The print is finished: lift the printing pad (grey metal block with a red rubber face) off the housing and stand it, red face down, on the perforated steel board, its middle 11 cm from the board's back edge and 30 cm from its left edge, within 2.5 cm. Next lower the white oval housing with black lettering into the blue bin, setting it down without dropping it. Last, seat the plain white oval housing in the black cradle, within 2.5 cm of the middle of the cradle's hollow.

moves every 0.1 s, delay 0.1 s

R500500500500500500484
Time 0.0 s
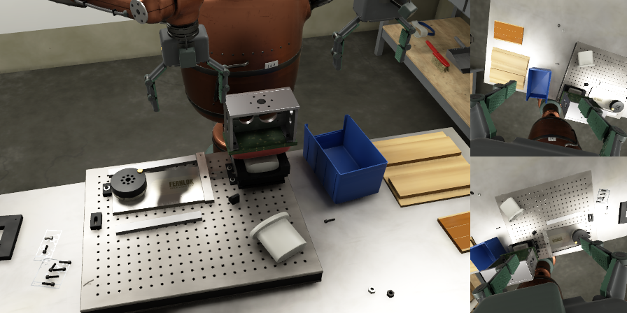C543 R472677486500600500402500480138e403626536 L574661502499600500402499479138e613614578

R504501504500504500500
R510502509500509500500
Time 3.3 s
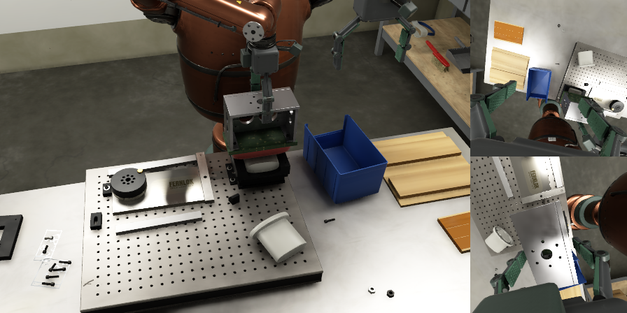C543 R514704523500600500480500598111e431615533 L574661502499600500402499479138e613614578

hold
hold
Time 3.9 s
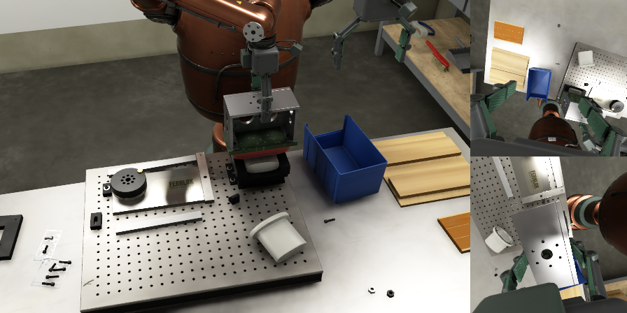C543 R514704522500600500480500598090e431615533 L574661502499600500402499479138e613614578

hold
hold
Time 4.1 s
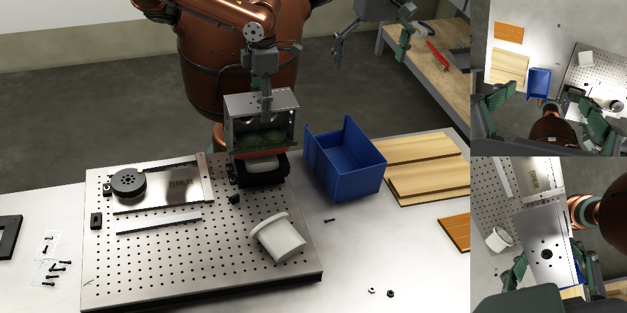C543 R514704522500600500480500598090e431615533 L574661502499600500402499479138e613614578

R499491500 L500500500500500500484
R498482498
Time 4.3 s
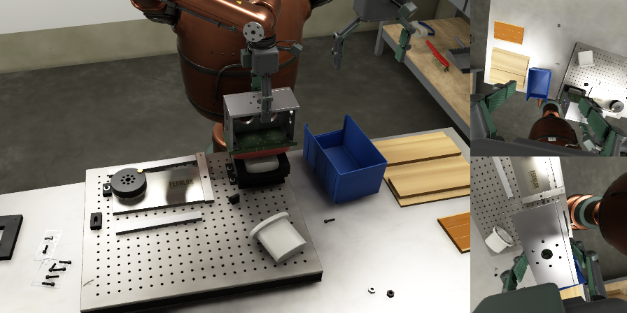C543 R514704522500600500480500598090e431615533 L574661502499600500402499479138e613614578

R493471489e492492508
R488463476e488493509
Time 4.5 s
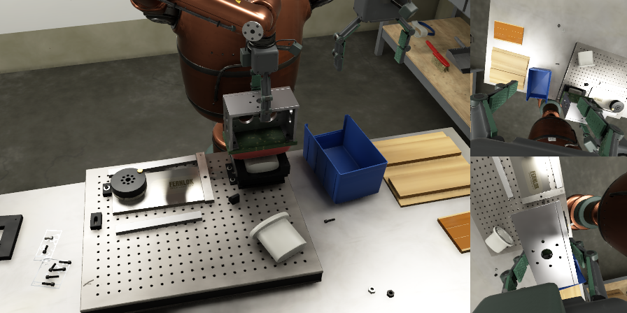C543 R514703522500600500480500598089e430615534 L574661502499600500402499479131e613614578

R480468462e483499505 L499499502
R474476450 L498500503
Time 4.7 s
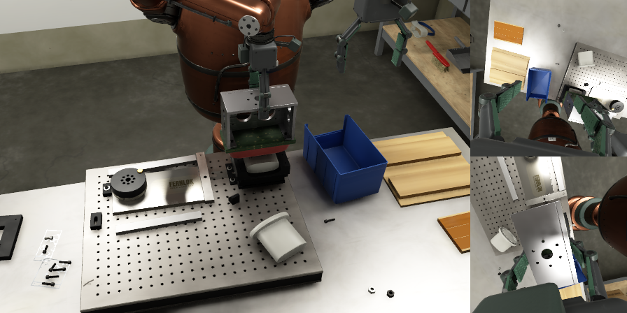C543 R512698518500600500479500598089e429614535 L574661502499600500402499479122e613614578

R469488442 L494504503500496500500
R467494438 L489510504500492500500
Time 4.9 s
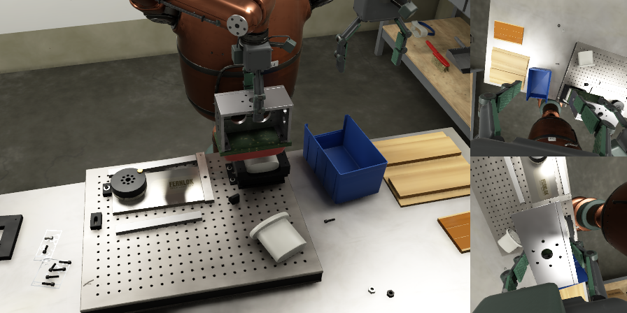C543 R508695510500600500479500598089e426614535 L574661502499600500402499479122e613614578

R467498439 L482517507500486500500
R467498440e491517490 L475523511500481500500
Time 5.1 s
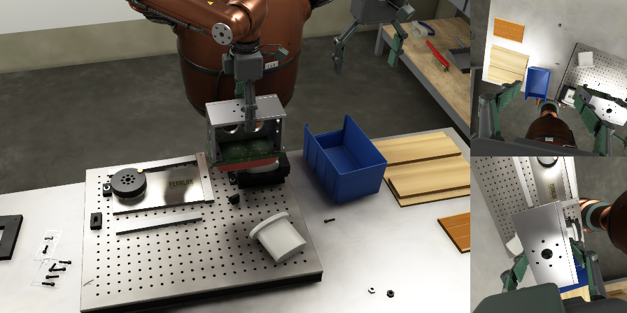C543 R502695500500600500479500598089e423617534 L572663503499600500403499474122e613614578

R467498440e495516490 L469528513500478500500
R467499439e498516490 L466530513500476500500
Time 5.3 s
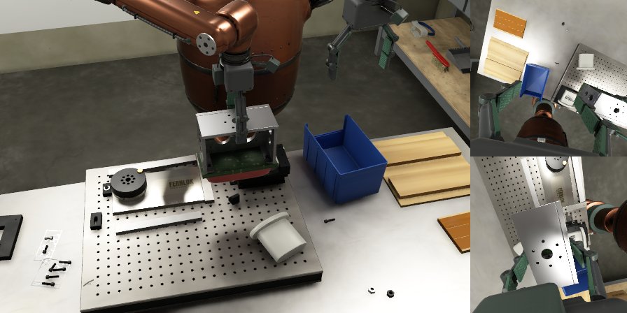C543 R497696490500600500479500598089e421620532 L568667504500600500407500464122e613614578

R467499439e501516489 L465532513500475500500
R468500439e505517488 L465532514500474500500
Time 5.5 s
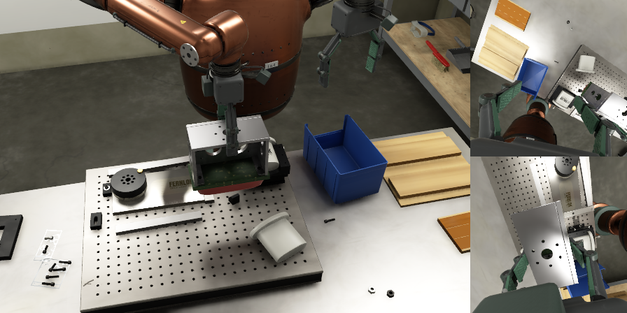C543 R492697480500600501479500598089e420623530 L562672506500600500412500452122e612613578

R468501440e508519486 L465532515500474500500
R470503441e512521485 L466532515499474501500
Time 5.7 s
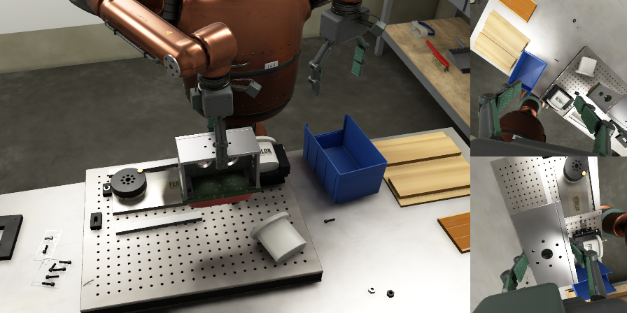C543 R486698470500600501479499598089e421626528 L557677508500600500420500440122e610613577

R471513446e512525483 L466532514499474501500
R475525452e512528483 L466532514499474501500
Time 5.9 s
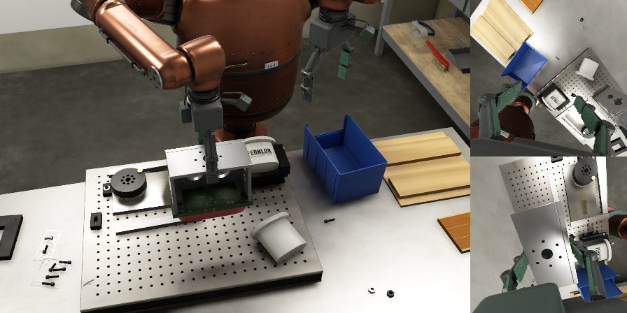C543 R481699460500600501479499598089e422630526 L551682510500600500430500429122e609612576

R482538466e507528485 L465532514500474501500
R489545478e505526487 L464532515500474501500
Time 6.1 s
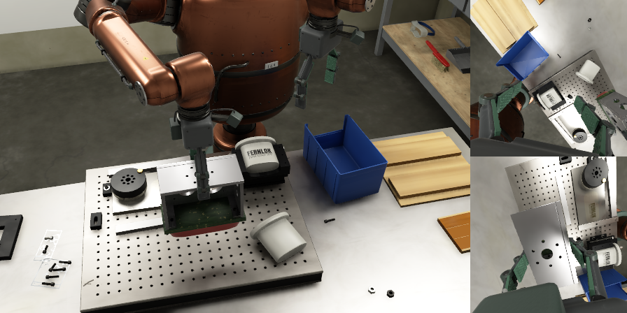C543 R477705453501600500480500598089e424634523 L546688512500600500441500420122e606612575

R495540490e502520491 L465532515500474500500
R499530497e502515493 L465532515500474500500
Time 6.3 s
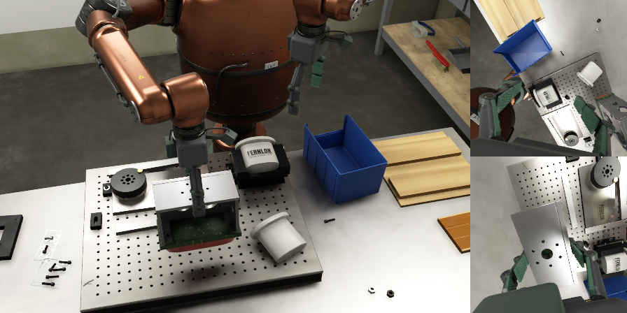C543 R475713449501600500480500598089e424639521 L540693514500600500453500412122e603611573

R501515501e502508496 L466532515500474500500
Re502503498 L466532515499474501500
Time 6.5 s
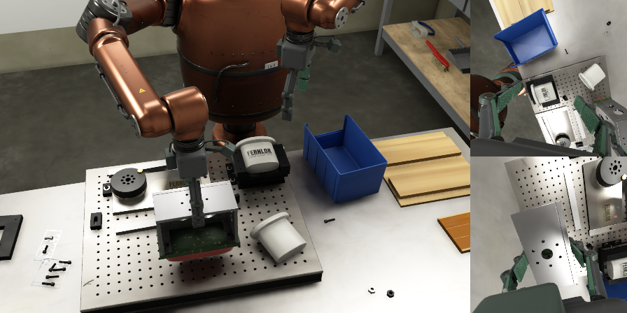C543 R474719448500600500480500598089e424642519 L534698516501600500466501406122e599610571

L466532515499474501500
L466533514499474501500e468496488
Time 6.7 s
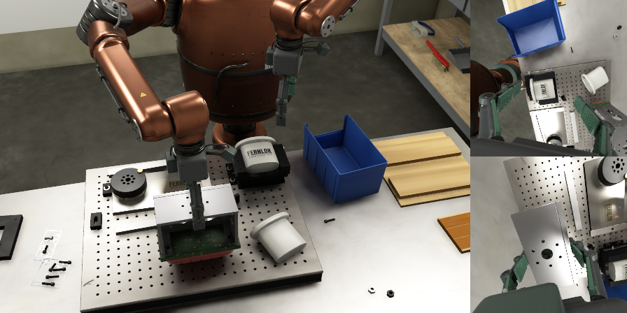C543 R475721448500600500480500598089e424643519 L529703518501600500480500402122e595610569

L466539514500475501500e465499485
L468546513500476500500
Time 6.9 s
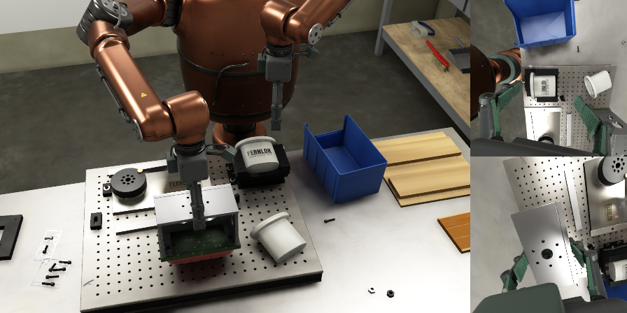C543 R475721448500600500480500598089e424643519 L523709520500600500494500400122e590609567

L474555512500480500500
L482559509499486500500
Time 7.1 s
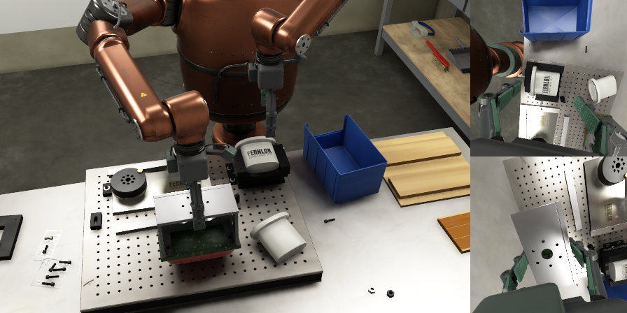C543 R475721448500600500480500598089e424643519 L518716522501600500508500400122e584609565

L490552506499492501500
L495541504
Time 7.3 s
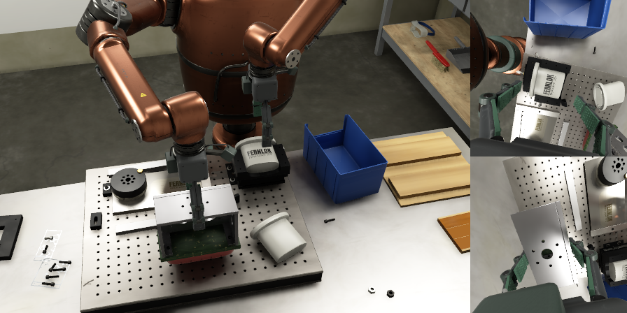C543 R475721448500600500480500598089e424643519 L515726523501600500516500401122e579612561

L498525503
hold
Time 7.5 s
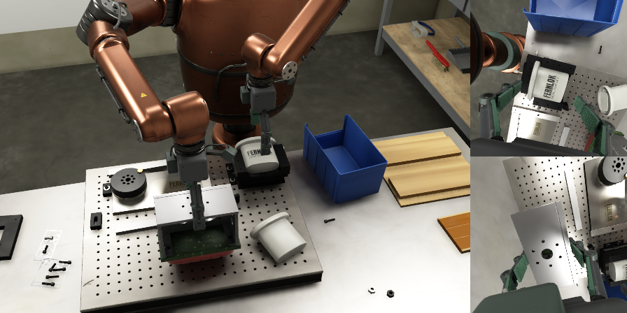C543 R475721448500600500480500598089e424643519 L514733523501600500517500402122e576615558

hold
R500493502501500501500
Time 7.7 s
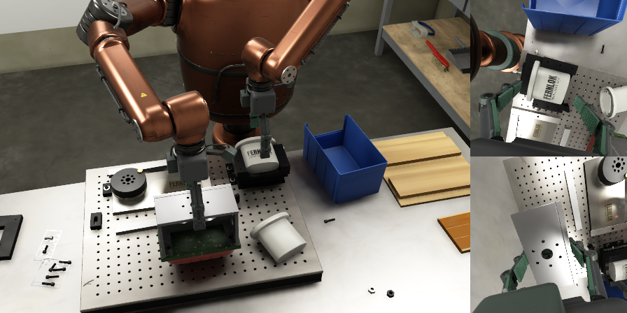C543 R475721448500600500480500598089e424643519 L514734523500600500518500402122e576616557

hold
hold
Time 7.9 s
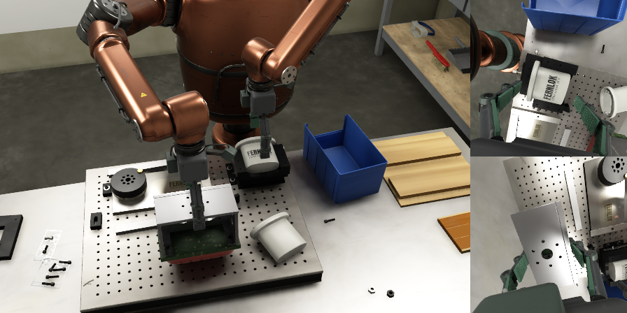C543 R475721448500600500480500598089e424643519 L514735523500600500518500402122e576616557

R501493502500500500500
hold
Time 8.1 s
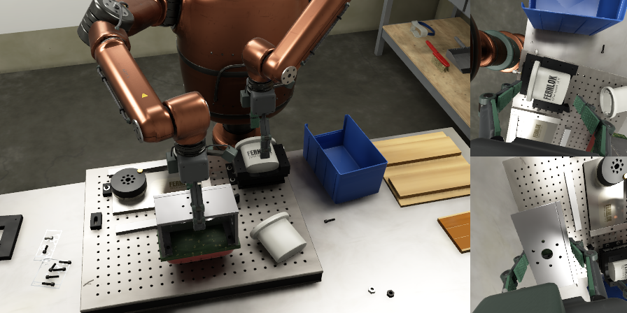C543 R475721448500600500480499598089e425643519 L514735523500600500517500402122e576616557

hold
L501498503
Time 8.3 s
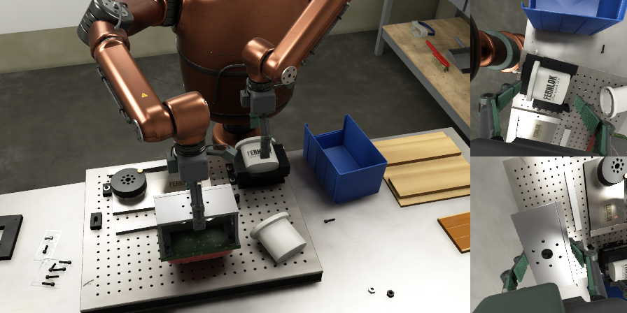C543 R475721448500600500480500598089e424643519 L514735523500600500517500402122e576616557

L501498503
hold
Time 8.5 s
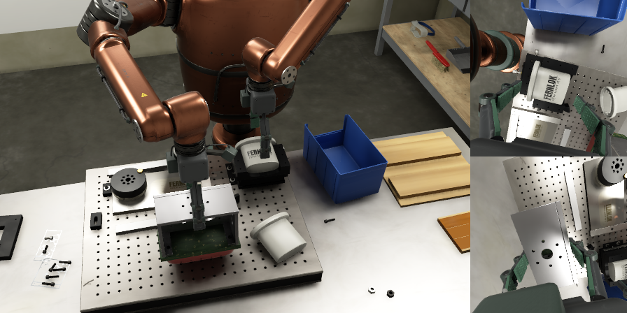C543 R475721448500600500480500598089e424643519 L514735523500600500517500402122e576616557

hold
R500493502
L500499502
hold
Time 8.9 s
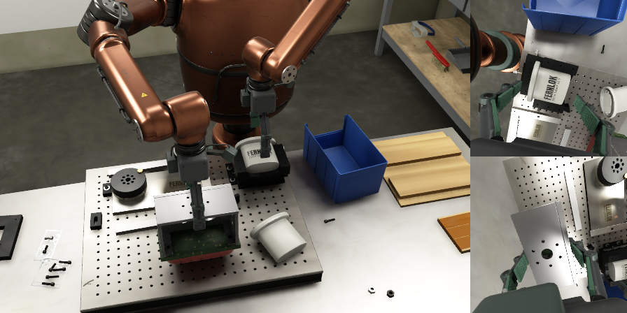C543 R475721448500600500480500598089e424643519 L514734523500600500517500402122e576616557

hold
R501499502
R502505503
R502509503
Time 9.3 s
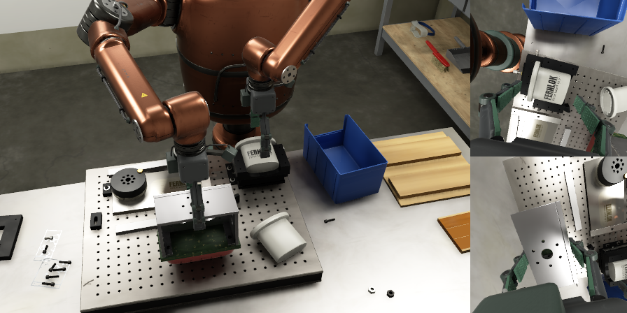C543 R475721448500600500480500598089e424643519 L514734523500600500517500402122e576616557

R501508503
R501502502
